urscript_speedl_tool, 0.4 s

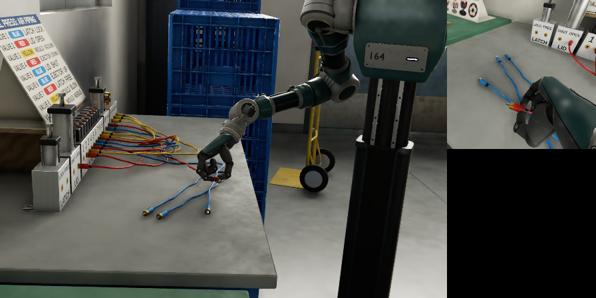R 4 465 1268, 15 86 -49, -96 1 -27, 1, tips 17 35 106, 18 58 108, 6 45 63, -10 42 56, -22 42 51. Base. Camera 492, 1 28 96, 100 -5 0

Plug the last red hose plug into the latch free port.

speedl(in_tool([0.127, 0.051, 0.066, -0.18, -0.02, 0.32]), a=5)
rq_move(255)
set_thumb([0.000, 0.000, 0.000])
set_index([0.000, 0.000, 0.000])
set_middle([0.000, 0.000, 0.000])
set_ring([0.000, 0.000, 0.000])
set_little([0.000, 0.000, 0.000])
set_base([0.000, 0.000, 0.000])
